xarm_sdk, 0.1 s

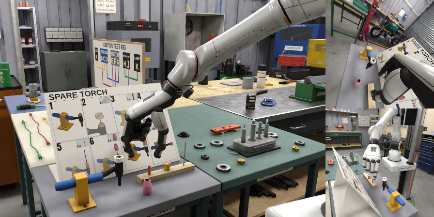R 438 433 104, 1 1 -100, 35 94 1, 35, tips 21 27 177, 21 105 178, 9 61 105, -14 57 94, -30 55 85. Base. Camera -367 674 459, 91 -34 -25, -35 -94 1
arm.set_servo_cartesian([437.8, 432.9, 104.2, 179.6, 0.2, 159.3])
arm.set_gripper_position(219)
arm.move_thumb(21.2, 26.8, 176.6)
arm.move_index(21.2, 104.9, 178.2)
arm.move_middle(8.9, 61.4, 105.3)
arm.move_ring(-13.8, 56.7, 93.9)
arm.move_little(-30.1, 55.4, 84.6)
base.move(0.0, 0.0, 0.0)

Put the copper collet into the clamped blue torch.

arm.set_servo_cartesian([444.6, 416.3, 94.1, 179.9, 0.2, 159.3])
arm.set_gripper_position(132)
arm.move_thumb(21.2, 36.3, 176.6)
arm.move_index(21.2, 91.9, 178.2)
arm.move_middle(8.8, 61.1, 106.1)
arm.move_ring(-13.8, 56.6, 93.9)
arm.move_little(-30.2, 55.4, 84.3)
base.move(0.0, -0.1, 0.0)
